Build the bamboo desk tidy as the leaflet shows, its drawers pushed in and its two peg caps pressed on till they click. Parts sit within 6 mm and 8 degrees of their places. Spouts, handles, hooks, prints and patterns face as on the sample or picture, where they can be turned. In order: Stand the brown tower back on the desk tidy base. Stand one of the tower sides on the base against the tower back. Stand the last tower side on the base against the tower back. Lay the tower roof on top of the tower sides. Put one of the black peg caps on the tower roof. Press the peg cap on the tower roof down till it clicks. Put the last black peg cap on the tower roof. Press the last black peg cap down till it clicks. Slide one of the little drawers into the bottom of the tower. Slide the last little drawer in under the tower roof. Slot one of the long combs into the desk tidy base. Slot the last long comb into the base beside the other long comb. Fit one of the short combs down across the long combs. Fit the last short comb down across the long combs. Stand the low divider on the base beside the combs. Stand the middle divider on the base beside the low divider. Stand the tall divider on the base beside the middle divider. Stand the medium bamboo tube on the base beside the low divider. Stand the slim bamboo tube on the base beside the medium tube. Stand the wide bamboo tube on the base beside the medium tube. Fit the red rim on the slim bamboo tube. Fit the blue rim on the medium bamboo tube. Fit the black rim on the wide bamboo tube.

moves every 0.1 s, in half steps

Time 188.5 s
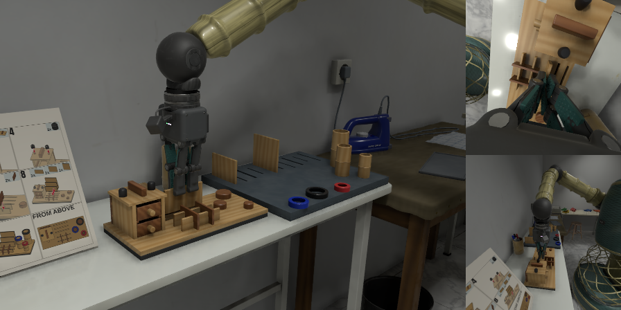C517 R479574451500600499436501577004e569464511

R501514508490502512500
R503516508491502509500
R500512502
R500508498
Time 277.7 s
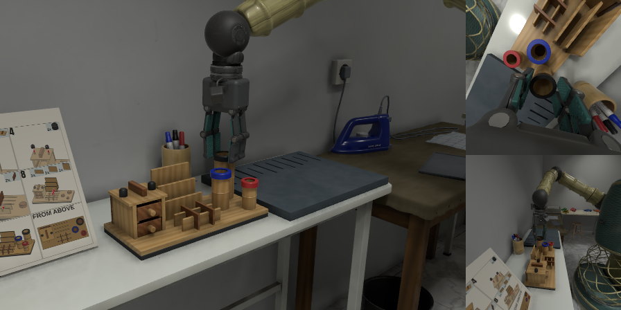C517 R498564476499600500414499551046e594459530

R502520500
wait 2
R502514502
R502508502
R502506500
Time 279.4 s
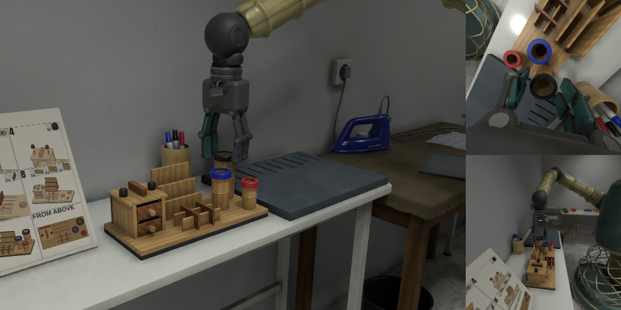C517 R498565476500600499414501551059e594460531

R500472498502502500500
R500460490500512500500
R501456478500526500500
R502458463500546500500e500456472
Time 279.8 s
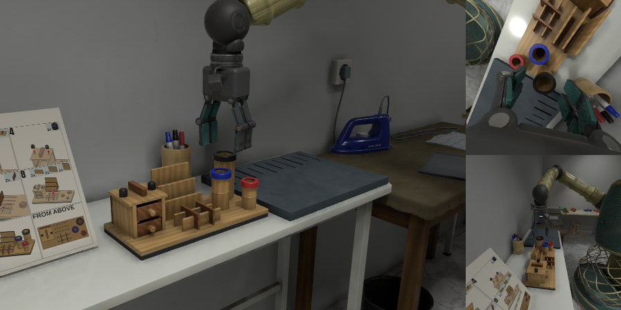C517 R498558474500600500419500559071e595455528

R505466451500560500500e494452462
R504470449500566500500e491448455
R504472447500566500500e490448449
R502472447500568500500e490448447
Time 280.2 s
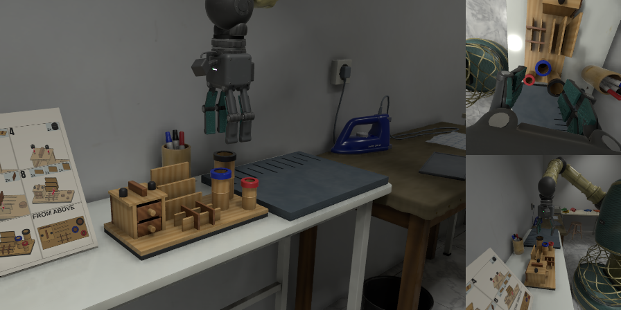C517 R499551463500600500455500589071e594444519

R504474447500568500500e491448443
R504474447500566500500e493448440
R504474447500566500500e495448438
R504474447500566500500e496448434
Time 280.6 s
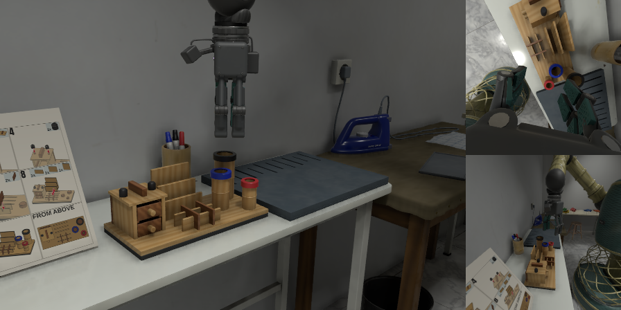C517 R499546453500600500497500600071e592432506

R504474447500566500500e498450432
R504474447500568500500e501452429
R504474447500568500500e503452425
R504474447500566502500e504452422
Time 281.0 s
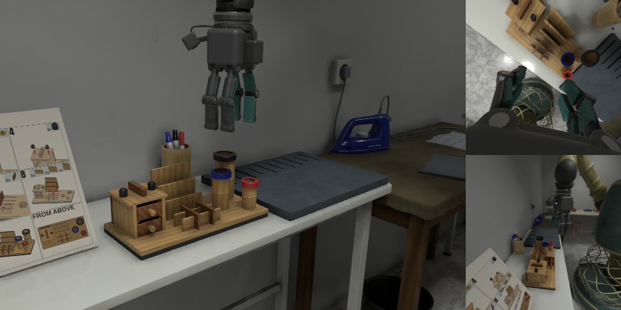C517 R500539440500600501552499585071e592421489

R502472447500566502500e506454422
R504474449498566500500
R503476451498562500500
R502482463500546500500
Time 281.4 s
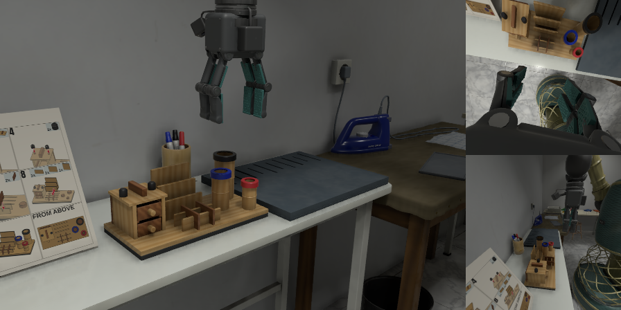C517 R501533429500600500586500551071e593412472

R502488475500530500500
R500496490500514500500
R500498498
hold
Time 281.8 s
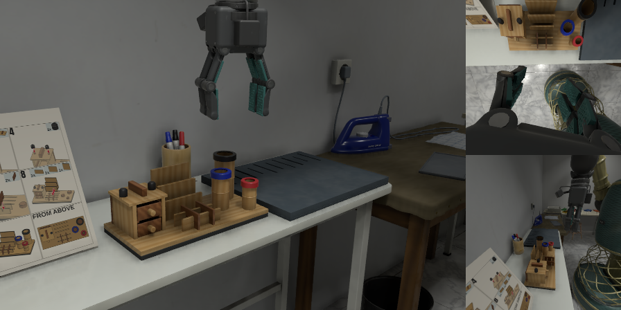C517 R501532426500600501592500538071e594409466

hold
R500500500500500500540
R500500500500500500540
R500500500500500500540
hold
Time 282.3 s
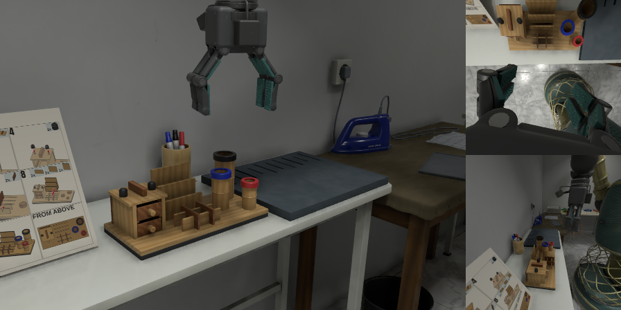C517 R501532426500600501592500538109e594409466

hold
hold
hold
hold
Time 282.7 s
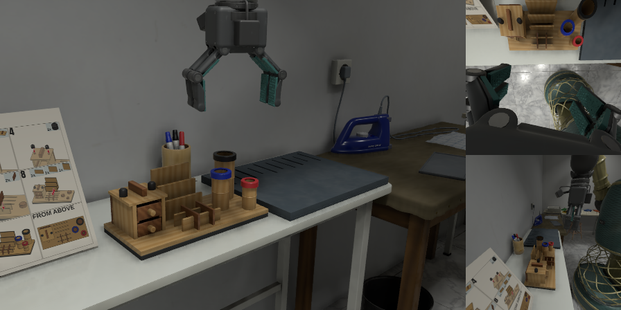C517 R501532426500600501592500538111e594409466

hold
hold
hold
hold
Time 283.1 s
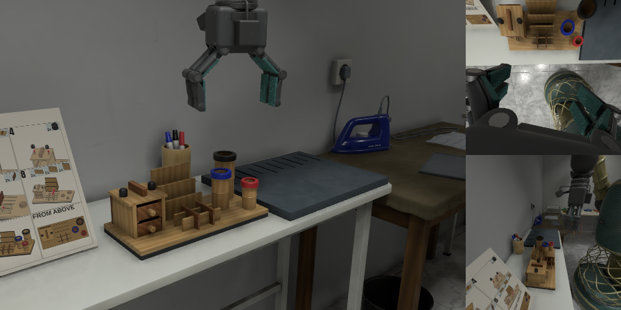C517 R501532426500600501592500538111e594409466

done
